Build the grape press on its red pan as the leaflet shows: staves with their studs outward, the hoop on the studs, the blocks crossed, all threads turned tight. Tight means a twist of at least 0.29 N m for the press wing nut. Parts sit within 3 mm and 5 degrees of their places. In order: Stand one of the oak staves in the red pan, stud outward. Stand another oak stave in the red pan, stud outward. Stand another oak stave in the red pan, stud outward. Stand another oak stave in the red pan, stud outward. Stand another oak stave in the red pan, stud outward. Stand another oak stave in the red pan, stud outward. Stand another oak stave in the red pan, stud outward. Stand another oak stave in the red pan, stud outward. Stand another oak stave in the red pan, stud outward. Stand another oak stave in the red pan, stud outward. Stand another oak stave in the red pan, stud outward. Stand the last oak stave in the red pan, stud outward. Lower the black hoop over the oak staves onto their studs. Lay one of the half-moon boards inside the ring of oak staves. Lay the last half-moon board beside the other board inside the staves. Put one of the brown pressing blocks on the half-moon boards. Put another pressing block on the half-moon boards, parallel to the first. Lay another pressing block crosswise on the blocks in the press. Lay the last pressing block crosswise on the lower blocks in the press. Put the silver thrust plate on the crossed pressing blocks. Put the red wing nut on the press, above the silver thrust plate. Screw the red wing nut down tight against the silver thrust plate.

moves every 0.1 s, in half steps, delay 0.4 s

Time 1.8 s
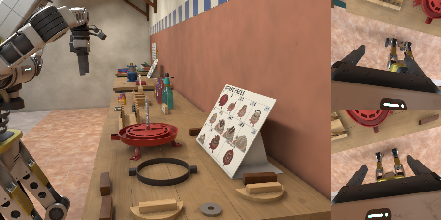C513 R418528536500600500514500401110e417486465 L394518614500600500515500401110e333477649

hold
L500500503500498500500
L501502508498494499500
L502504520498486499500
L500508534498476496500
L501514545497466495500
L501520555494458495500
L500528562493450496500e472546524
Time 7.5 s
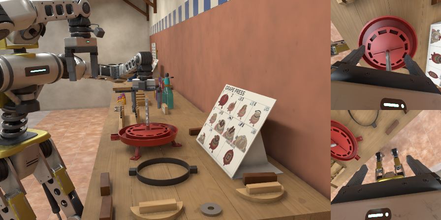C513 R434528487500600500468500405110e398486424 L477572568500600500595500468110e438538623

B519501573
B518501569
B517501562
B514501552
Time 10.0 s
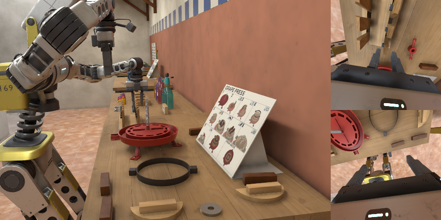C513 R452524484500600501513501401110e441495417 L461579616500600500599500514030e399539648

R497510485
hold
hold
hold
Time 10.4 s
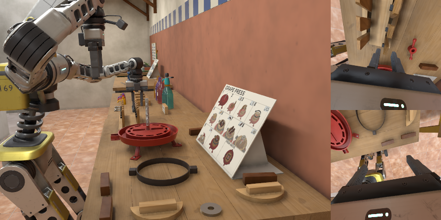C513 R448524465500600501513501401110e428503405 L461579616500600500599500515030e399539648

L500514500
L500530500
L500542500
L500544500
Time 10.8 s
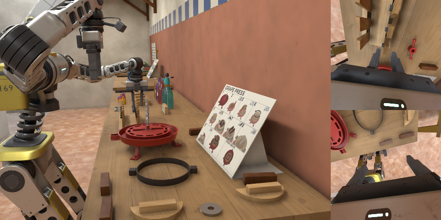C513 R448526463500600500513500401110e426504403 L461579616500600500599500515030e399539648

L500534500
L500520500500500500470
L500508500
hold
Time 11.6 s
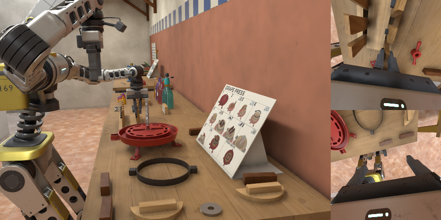C513 R448526464500600500513500401110e426504403 L461590616500600500599500515012e397542648

L498436493498496499500
L496410483500490500500
L489402454500478500500e534464497
L480410421500464500500e544450495
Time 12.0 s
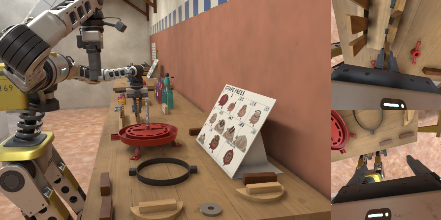C513 R448526464500600500513500401110e426504403 L461588616500600500599500514011e397542648

L472430399500450500500e550446490
L469450383499442502500e559444482
L470466376499440502500e571442471
Re500502500 L478474373499436502500e582444454
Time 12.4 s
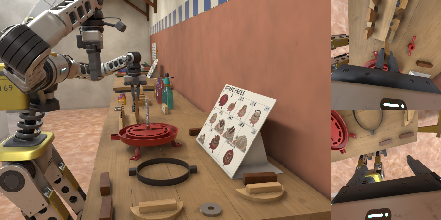C513 R448526464500600500513500401110e426504403 L459569609500600500596500526011e401537648

L500478372499432502500e596458434
R500500500 L522478373499432502500e599448416
L549482382500432500500e588450410
L570482391498434499500e578462401
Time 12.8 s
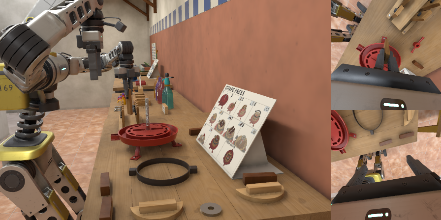C513 R448526464500600500513500401110e426504403 L454560587501600500581499559011e414525644

L583492397498436499500
L585506401498438499500
L576534415498446499500
L562556432500456497500
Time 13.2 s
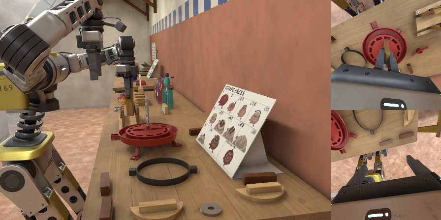C513 R447526463500600500513500401110e426504403 L460554558499600501536499593011e434514627

L540562458500472497500
L519556480498488499500
L508540494498496499500
L503524500
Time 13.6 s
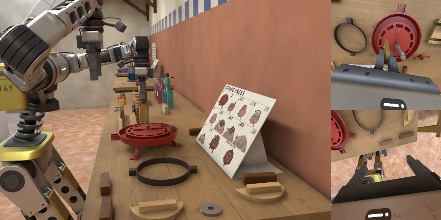C513 R448526463500600500513500401110e426504403 L477558539499600501495499600011e447512606

hold
hold
hold
L500512500498500499500
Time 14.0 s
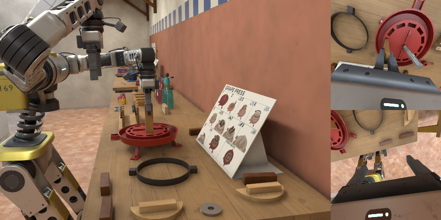C513 R448526464500600500513500401110e426504403 L481568534500600500486500599011e450517599

L500524500
L500530500
L502530501
L502526501
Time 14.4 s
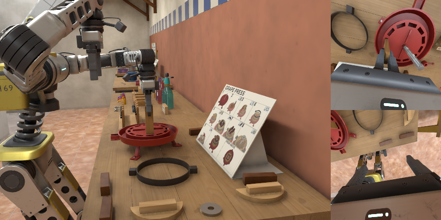C513 R447526464500600500513500401110e426504403 L481569535500600500486500599011e450517600

L502518501
hold
hold
hold
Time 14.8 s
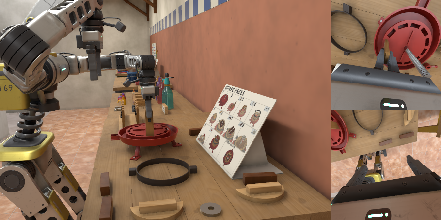C513 R447526463500600500513500401110e426504403 L481575535500600500486500599011e450520600

L500500500498498499515
hold
L500500500500500500500
hold
L500494500
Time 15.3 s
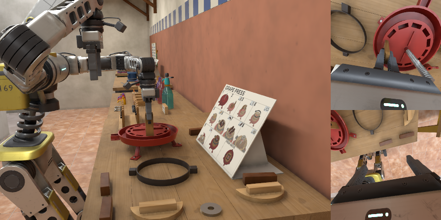C513 R447526463500600500513500401110e426504403 L481577535500600500485500599011e450522600

L500482500
L500458500
L499430502500502500500
L492410516500510500500
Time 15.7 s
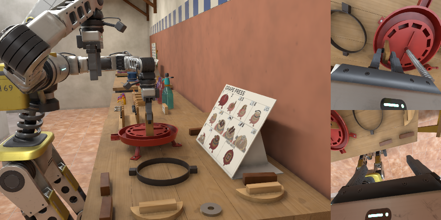C513 R448526463500600500513500401110e426504403 L481577535500600499485501599026e450522600

L481404539500522500500
L469416565500538500500
L457438586500550500500
L450462601500558500500e447484591
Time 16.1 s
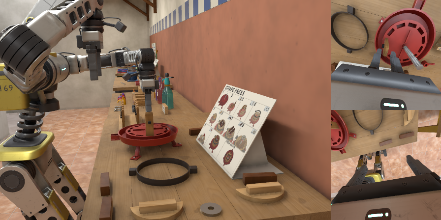C513 R448526464500600500513500401110e426504403 L481568535500600499486501599026e450517600

L446482609502562501500e432486600
L445498610502564501503e425500596
L445508610502564501500e420518590
L445514610502564501500e412526583
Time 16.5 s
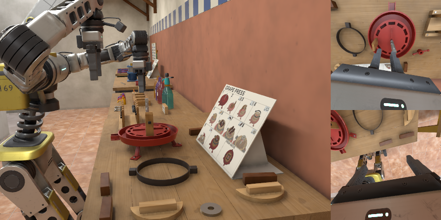C513 R448526463500600500513500401110e426504403 L473549550501600499517501599026e444510612

L446520609502562501500
L447528607502562501500
L449538606502560501500
L451548600502558501500
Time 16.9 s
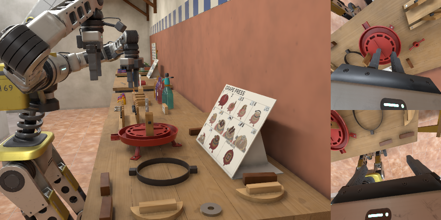C513 R448526464500600500513500401110e426504403 L461549574501600499560500580029e428510633

L453562591502554501500
L462574577500546500500
L471580557500534500500
L482574534502520501500
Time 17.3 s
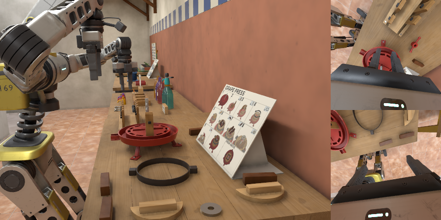C513 R448526464500600500513500401110e426504403 L451554594500600499586500551029e405517648

L492558516502510501500
L498540506500504500500
L500524503
L500512500
